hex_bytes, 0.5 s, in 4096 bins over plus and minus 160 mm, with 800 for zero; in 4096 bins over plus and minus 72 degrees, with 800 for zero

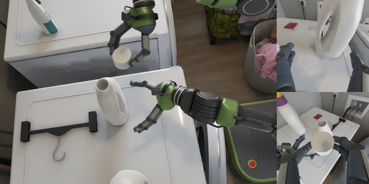R -118 652 386, -51 59 -63, -78 0 63, 47, tips 0 -33 145, 12 32 146, -12 31 146. L -100 801 282, -90 43 -11, -12 0 99, 126, tips 0 82 142, 12 -81 142, -12 -81 142. Camera 1885, -11 92 38, 99 11 0

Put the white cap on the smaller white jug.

89982A81881A7FF7EFBD98008008008008008008008008008648FCB4080080080000080075C84A80085A83480085A834
